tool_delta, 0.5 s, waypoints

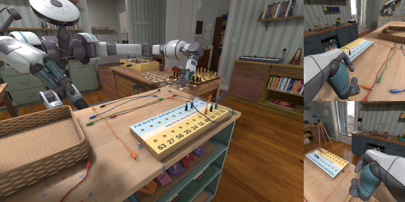R -260 129 379, 28 88 39, 81 0 -58, 11, tips 24 36 133, 26 81 135, 8 54 93. L 180 262 843, -45 89 -3, -6 0 100, 11, tips 24 -36 134, 26 -81 135, 8 -54 92. Camera 372, -1 41 91, 100 2 0

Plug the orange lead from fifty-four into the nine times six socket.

R499500500500500500499t500500500i500500500m500500500 L487519577489527511501t500500500i500500500m500500500
